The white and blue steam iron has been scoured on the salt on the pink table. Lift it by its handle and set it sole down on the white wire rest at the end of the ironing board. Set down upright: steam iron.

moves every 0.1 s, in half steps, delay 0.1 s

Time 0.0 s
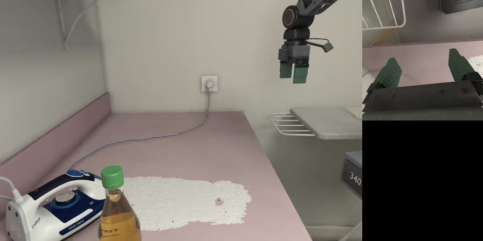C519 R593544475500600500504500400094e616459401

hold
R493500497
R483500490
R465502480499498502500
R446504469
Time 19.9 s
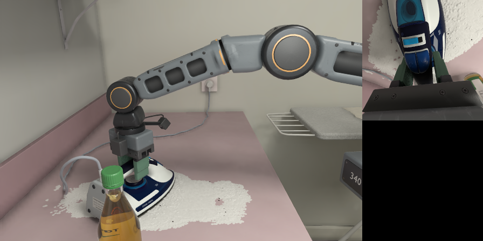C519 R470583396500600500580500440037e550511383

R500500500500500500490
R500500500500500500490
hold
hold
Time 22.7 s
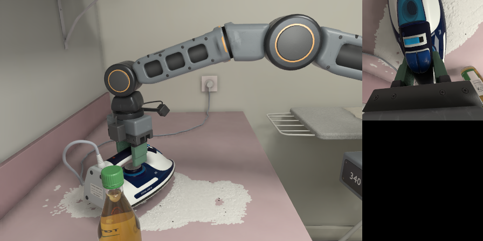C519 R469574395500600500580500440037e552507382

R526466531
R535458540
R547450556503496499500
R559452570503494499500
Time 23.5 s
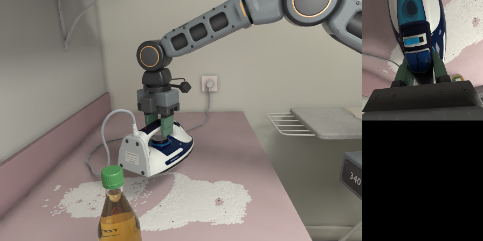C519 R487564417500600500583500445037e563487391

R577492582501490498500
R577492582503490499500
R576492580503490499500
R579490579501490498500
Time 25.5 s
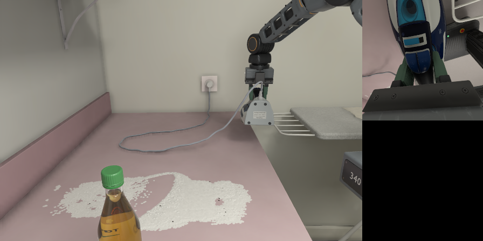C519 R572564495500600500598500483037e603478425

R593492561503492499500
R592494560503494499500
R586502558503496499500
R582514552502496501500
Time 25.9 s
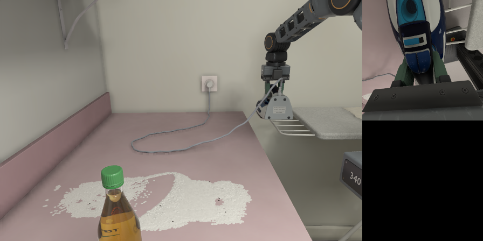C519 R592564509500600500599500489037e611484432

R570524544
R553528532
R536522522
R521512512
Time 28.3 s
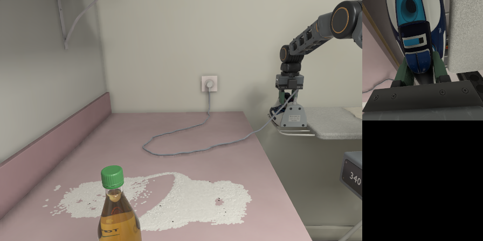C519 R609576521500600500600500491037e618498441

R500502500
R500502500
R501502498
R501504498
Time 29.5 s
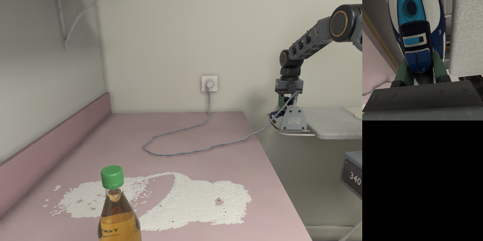C519 R609580521500600500600500491037e618500442

hold
R499494497
R499504497500500500518
hold
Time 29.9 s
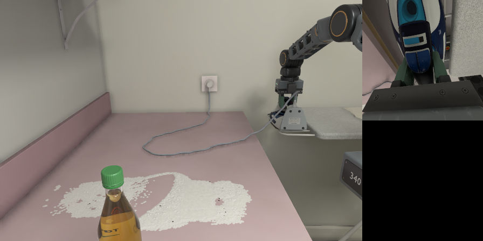C519 R609580521500600500600500491037e618500442

R500504500
hold
hold
hold
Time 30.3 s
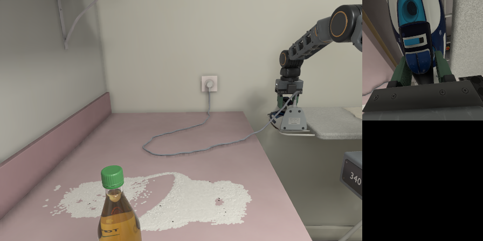C519 R609581521500600500600500491051e618500442

R501498498500500500509
R500490500
R500480500500500500508
R500464500
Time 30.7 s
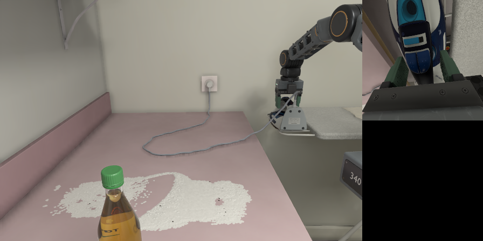C519 R609580521500600500600500491064e618500442

R501450498500500500508
R500432500
R500426500500500500507
R498428499
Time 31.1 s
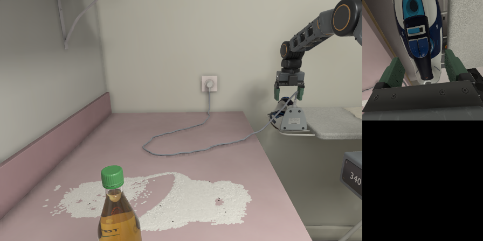C519 R609570520500600500600500491079e618495440

R499440497500500500508
R500458500
R500472500
R500486500
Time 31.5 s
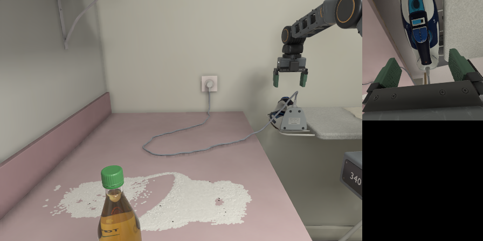C519 R609558520500600500600500491094e618491438

hold
hold
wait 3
R500502500
hold
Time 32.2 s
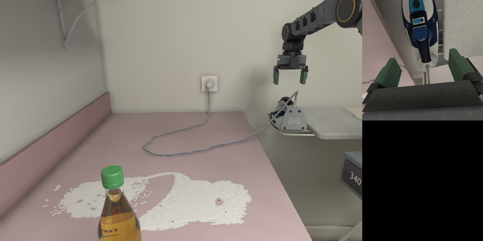C519 R609556520500600500600500491094e618491438

hold
hold
R500500500
hold
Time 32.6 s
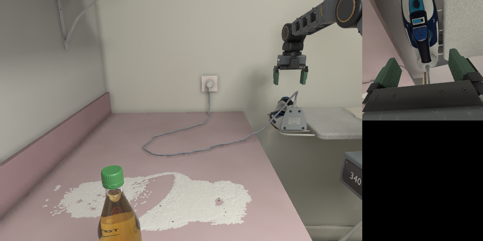C519 R609556520500600500600500491094e618491438

hold
hold
hold
hold
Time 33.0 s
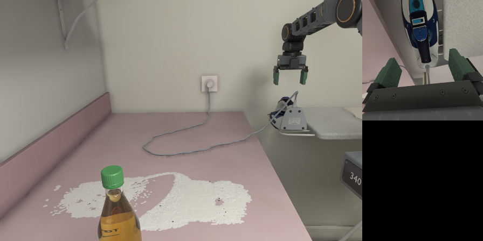C519 R609556520500600500600500491094e618491438

done
